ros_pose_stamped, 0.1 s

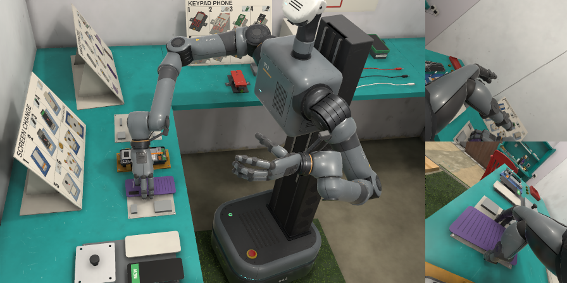R 598 42 19, 0 0 -100, 26 97 0, 75, tips 16 5 123, 28 96 124, 6 98 124, -13 40 63. L 392 318 380, 60 -79 10, -80 -60 -1, 96, tips 17 13 122, 29 -106 124, 6 -107 125, -18 -107 121. Base. Camera 855 1019 1164, -33 -66 -68, -92 39 7
right_pose: {position: {x: 0.5978, y: 0.0419, z: 0.0185}, orientation: {x: -0.129, y: -0.992, z: -0.001, w: 0.001}}
right_gripper: {position: 0.0752}
right_thumb: {thumb_x: 0.0165, thumb_y: 0.0051, thumb_z: 0.1234}
right_index: {index_x: 0.0281, index_y: 0.0960, index_z: 0.1244}
right_middle: {middle_x: 0.0056, middle_y: 0.0976, middle_z: 0.1240}
right_ring: {ring_x: -0.0132, ring_y: 0.0404, ring_z: 0.0626}
left_pose: {position: {x: 0.3922, y: 0.3184, z: 0.3801}, orientation: {x: 0.601, y: -0.302, z: 0.664, w: 0.327}}
left_gripper: {position: 0.0960}
left_thumb: {thumb_x: 0.0168, thumb_y: 0.0126, thumb_z: 0.1220}
left_index: {index_x: 0.0291, index_y: -0.1059, index_z: 0.1235}
left_middle: {middle_x: 0.0056, middle_y: -0.1069, middle_z: 0.1246}
left_ring: {ring_x: -0.0180, ring_y: -0.1070, ring_z: 0.1210}
base: {forward: 0.0000, left: 0.0000, turn_left: 0.000}

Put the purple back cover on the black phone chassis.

right_pose: {position: {x: 0.5979, y: 0.0416, z: 0.0177}, orientation: {x: -0.129, y: -0.992, z: 0.001, w: 0.001}}
right_gripper: {position: 0.0602}
right_thumb: {thumb_x: 0.0177, thumb_y: 0.0158, thumb_z: 0.1235}
right_index: {index_x: 0.0272, index_y: 0.0887, index_z: 0.1252}
right_middle: {middle_x: 0.0056, middle_y: 0.0898, middle_z: 0.1242}
right_ring: {ring_x: -0.0132, ring_y: 0.0405, ring_z: 0.0591}
left_pose: {position: {x: 0.3925, y: 0.3181, z: 0.3801}, orientation: {x: 0.601, y: -0.302, z: 0.664, w: 0.326}}
